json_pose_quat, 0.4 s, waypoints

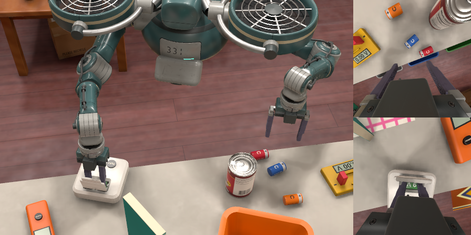R 505 -186 48, 14 0 -99, -3 -100 0, 28. L 291 333 109, 0 0 -100, 0 -100 0, 80. Camera 1251 162 1264, -64 -10 -76, -15 99 0
{"right": {"position": [0.505, -0.186, 0.048], "rotation": [0.000, 0.997, -0.015, 0.070], "gripper": 0.028}, "left": {"position": [0.291, 0.333, 0.109], "rotation": [0.000, 1.000, 0.000, 0.000], "gripper": 0.080}}

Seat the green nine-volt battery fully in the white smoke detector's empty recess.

{"right": {"position": [0.499, -0.185, 0.063], "rotation": [0.001, 0.997, -0.015, 0.069], "gripper": 0.029}, "left": {"position": [0.290, 0.334, 0.109]}}
